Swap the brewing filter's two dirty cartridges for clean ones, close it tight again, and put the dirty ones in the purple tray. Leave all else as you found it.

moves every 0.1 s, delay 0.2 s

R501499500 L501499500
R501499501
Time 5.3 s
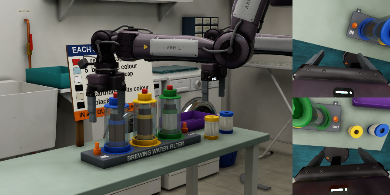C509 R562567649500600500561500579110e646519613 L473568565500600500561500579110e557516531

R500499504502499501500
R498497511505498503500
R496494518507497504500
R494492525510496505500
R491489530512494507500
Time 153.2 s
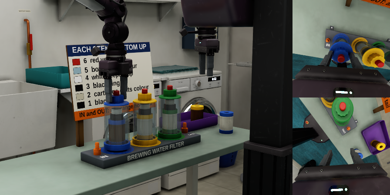C509 R556546653500600500474500596058e622453672 L477561606500600500565500576066e444468545

L501499498500504500500
L501499498500523500500
L500500499500544500500e500492504
L500500499500553500500
L501499499500554500500
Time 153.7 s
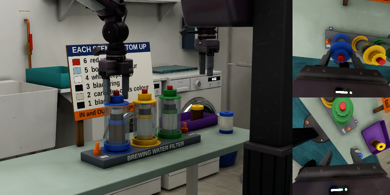C509 R556546653500600500474500596058e622453672 L477561606500600500582500558066e443466546

L501499499500554500500e501490506
L500499499500555500500
L500499498500555500500e501489505
L500500498500554500500
L500499499500554500500e502486508
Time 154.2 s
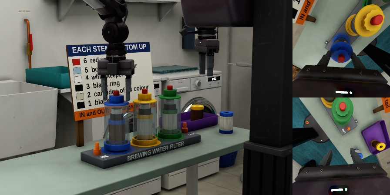C509 R556546653500600500474500596058e622453672 L477561606500600500591500458066e444461548

L500499499500554500500
L501499499500555500500
L501500498500555500500
L500499499500554500500e503487507
L500499498500554500500
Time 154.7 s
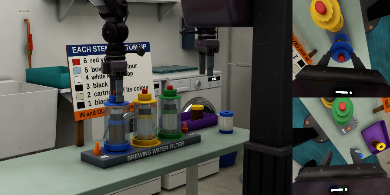C509 R556546653500600500474500596058e622453672 L477561606500600499510499400066e445454551

L500499499500555500500
L500500499500554500500e502495504
L500500499501554500500
L500500498500555500500e499501499
L500499498500555500500
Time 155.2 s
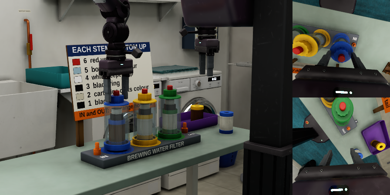C509 R556546653500600500474500596058e622453672 L477561606500600499419499441066e446449554

L500500498500554499500e500499500
L500499499500554500500e500499500
L501499499500550500500e501500502
L501499499500532500500
hold
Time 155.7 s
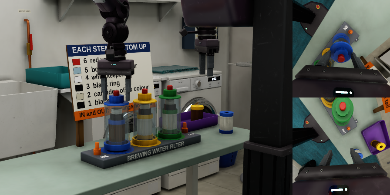C509 R556546653500600500474500596058e622453672 L477561606500600500408500540066e446449554

hold
hold
L500500499500500500460
L500500499500500500460
L500499498500500500460
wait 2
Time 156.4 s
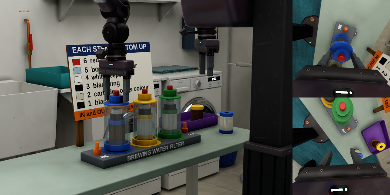C509 R556546653500600500474500596058e622453672 L477561606500600500417500556066e446448554

L500500499501500500460
L500500499500500500490
L500500499500500500490
L500500499501488500490
L500499499500466500500
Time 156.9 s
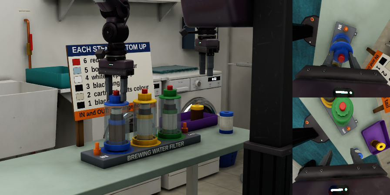C509 R556546653500600500474500596058e622453672 L477561606500600500417500556046e446448554

L500499499500452500500
L500499499501448500500
L500499499501447500500
L500499499500447500500
L500499499500447500500e498510496
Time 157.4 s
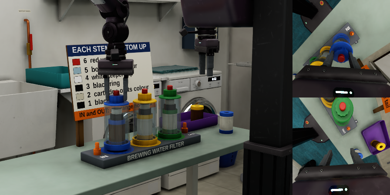C509 R556546653500600500474500596058e622453672 L477561606500600499401500486046e445455550

L500499499500447500500
L500499499500448500500
L500498499500448500500
L500498499500448500500e500509498
L500498499500447500500
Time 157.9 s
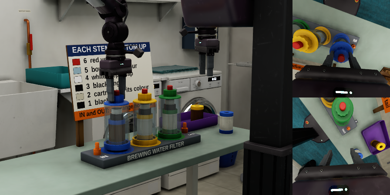C509 R556546653500600500474500596058e622453672 L477561606500600500460500409046e444461547

L500498499500447500500
L500498499500447500500
L500498499500447500500e501501502
L500498499500448500500e501496504
L500498499500448500500
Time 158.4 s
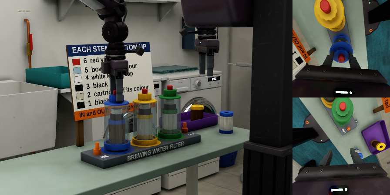C509 R556546653500600500474500596058e622453672 L477561606500600500556500417046e443466545

L500498499500447500500e500498501
L500498499500447500500e500496502
L500497499500448500500
L500497499500448500500e500507498
L501499498500447500500
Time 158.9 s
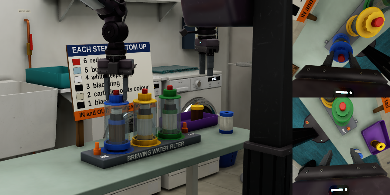C509 R556546653500600500474500596058e622453672 L477561606500600500600500504046e443466545

L501499498500459499500
L500499498500481500500
hold
L501499499500500500500
hold
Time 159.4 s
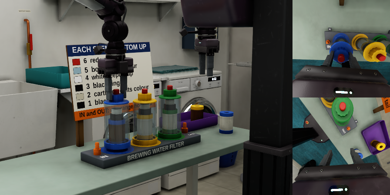C509 R556546653500600500474500596058e622453672 L477560606500600500576500565046e444469544

R496500496 L500495499500501500500e499491502
R489500492 L500487498500504500500e498482502
R479500486 L500475499500507500500e498471503
R469501480 L500464499500510500500
R462501476 L500455499500511500500e501456501
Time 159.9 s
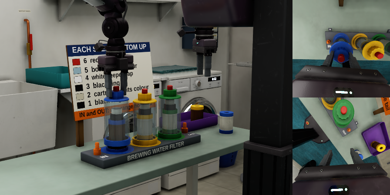C509 R551547650500600500474500596058e615453674 L477555606500600500579500561046e443461545

R457501473e441498504 L500450498500511500500e505444501
R456501471e437491498 L500450498500512500500e508446497
R456502471e439492492 L501453498500512500500e510453495
R456501472e444499488 L498462493500512500500e508464489
R457501472e449504485 L492475484500512500500e502481480
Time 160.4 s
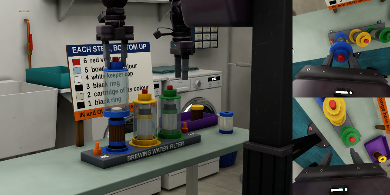C509 R527548636501600500474500596058e583450674 L477529606500600500591500542046e446435543

R456502473e452506482 L485490473500511500500e496495469
R455502472e452499477 L479503464500511500500e493505462
R456502472e453494472 L476512459500511500500e493511458
R457503473e457499470 L475516458500512500500e495514455
R458507473e461507469 L476518458500512500500e499517457
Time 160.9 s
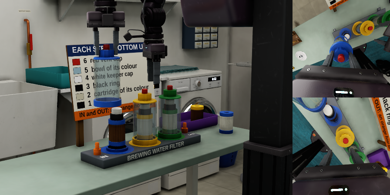C509 R502549621501600500474500596058e555450662 L467525590500600500598499521046e444433524

R459511474e464512466 L478519460500511501500e501520457
R463518477e469516466 L479522462500511501500e503525459
R468527480e473523466 L480527464499512500500e505524465
R477532486e481528472 L483533470499512500500e505524474
R489531494 L487539477500512501500e504527481
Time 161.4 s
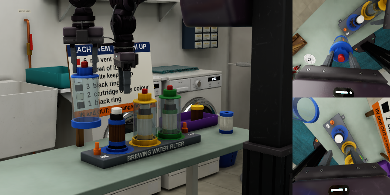C509 R480558607501600500474501596058e536458644 L454538568501600500600499498046e445445500

R498526499 L492544483500512501500e501526491
R502518501 L496545490500512500500e498521500
R503511501e499506496 L498541494500511500500e497517506
Re499505497 L500534498500511500500e495515509
L501523500500510500500e496508510
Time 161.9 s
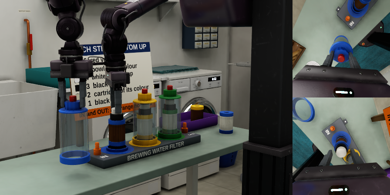C509 R477571605500600500473500596058e533466639 L449563560501600500597499476046e446457495

L502515500500506501500
L502508500
hold
hold
hold
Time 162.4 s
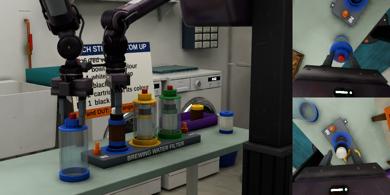C509 R477571605500600500473500596058e533466638 L449571559500600500594500466046e445460498

hold
L501500501500500500500
R502499501
hold
R502499501
hold
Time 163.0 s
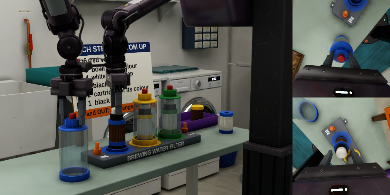C509 R477571606500600500474500596058e533466639 L449571559500600499594500466046e445460498

hold
hold
L501499500
hold
hold
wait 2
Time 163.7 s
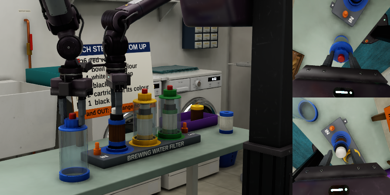C509 R477571606500600500474500596058e533466639 L449571559500600499594500466046e445460498

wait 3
R502499500500500500460 L501499500500500500516
R502499500500500500460
R502499500500500500460
hold
hold
R501500500500500501460
R501500500500500501467
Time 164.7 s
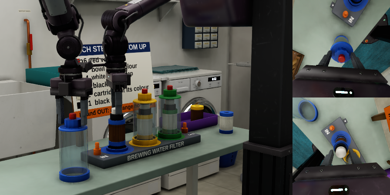C509 R477571606501600500474500596036e533466639 L448570560500600499594499466062e445460498

hold
R501498500 L502497500
R501493500 L502490500
R502487500 L502481501501500500500
R505479500 L503472501
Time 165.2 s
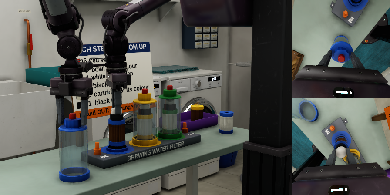C509 R477571606500600500473501596032e534466639 L449570560500600499594499466062e445459497

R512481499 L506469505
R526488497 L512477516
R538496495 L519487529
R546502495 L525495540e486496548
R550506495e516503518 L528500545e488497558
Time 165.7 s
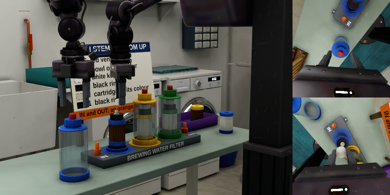C509 R485563604500600500473500596032e539462647 L452557564501600501594500466062e444457500

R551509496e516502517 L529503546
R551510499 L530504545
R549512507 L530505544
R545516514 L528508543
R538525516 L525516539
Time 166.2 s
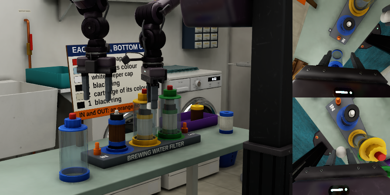C509 R511568604500600500473500596032e550464659 L467558590500600500594500466062e440458532

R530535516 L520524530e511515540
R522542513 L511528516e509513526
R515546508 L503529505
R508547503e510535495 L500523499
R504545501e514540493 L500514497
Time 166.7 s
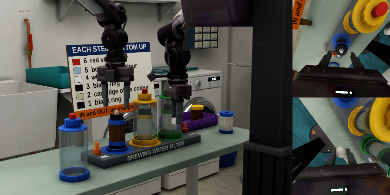C509 R528586612500600499474501596032e560475663 L477570606500600500594499466062e445465550

R503537501e512533493 L501506498
R503529501e505522492
R501519500e501512494 L501499500
R500511500500500500500
hold
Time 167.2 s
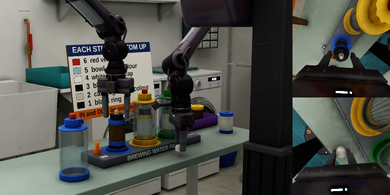C509 R530607613500600500474500596032e564490660 L477576605501600500594500466062e445468550

hold
R501500499
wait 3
L501499500
L502499501
hold
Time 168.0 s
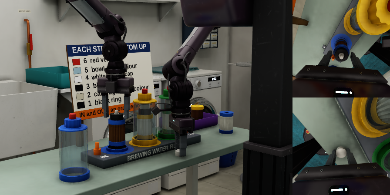C509 R530609613500600500473500596032e564491659 L477576605501600500594500466062e445468550

hold
R501500499500500500540 L501499499500500500460
R501500499500500500540 L501499499500500500460
R501500499500500500540 L501499499500500500460
R501500499500500500540
R500500500500500500537 L501499499500500500460
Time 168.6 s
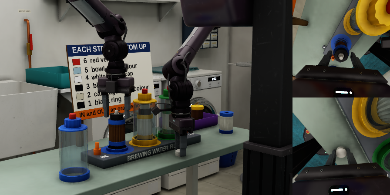C509 R530609613500600500473500596039e564491659 L477575606501600500594499466050e445468550

L501499499500500500490
L500500500500500500490
L501500500500500501490
hold
R501494499 L501494499
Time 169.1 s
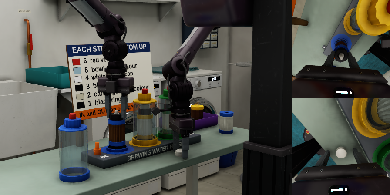C509 R530609613500600500474500596076e564491659 L477575606500600500594500466042e445468551

R501485499 L500484499
R499474497 L500474498
R497465492 L499466495
R492460483e489485501 L493465484
R487460475e479486494 L484469470
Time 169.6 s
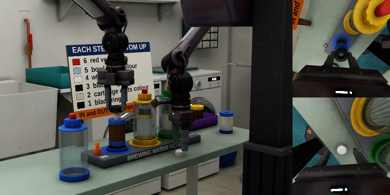C509 R529599611500600499474501596076e564486662 L476565605500600500594500466042e444463547

R482463469e474489488 L478476460
R479466468e473492484 L475483454
R473469476e475492484 L474487452
R465472488e477487486 L474489453
R459474500 L475490454
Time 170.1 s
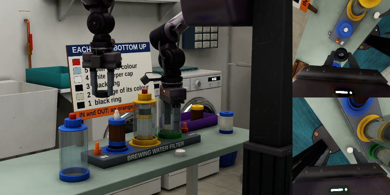C509 R518579597500600500473500596076e551480655 L464553583500600501594500466042e440455520

R457477508e480476489 L475489455
R456480513e480473488 L477490456
R454482515e482479486 L479491458
R455488514 L483492466
R458496514 L488494477
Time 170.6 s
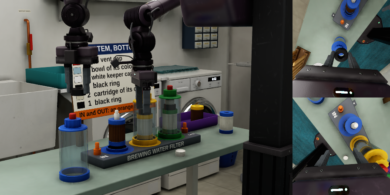C509 R493567601501600500473501596076e541469649 L450548559500600501594500466042e449456489

R468508512 L494496488
R481522508 L499498496
R492530504
R498532501
R501527500 L502499500
